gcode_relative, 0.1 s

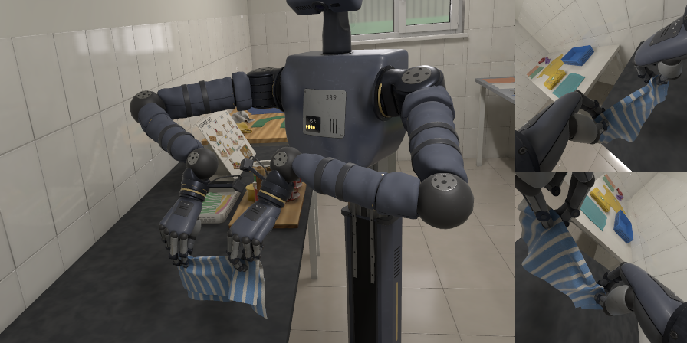R 500 -130 192, 6 -16 -99, 93 36 0, 0, tips 16 45 122, 22 57 125, 6 55 124, -10 43 56, -22 42 51. L 469 29 218, 0 -14 -99, -100 5 -1, 0, tips 20 -47 121, 24 -60 126, 7 -55 125, -10 -43 56, -22 -42 51. Base. Camera 1104 683 706, -70 -65 -31, -66 75 -8

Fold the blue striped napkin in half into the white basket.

M100 (base) 0.0 0.0 3.6
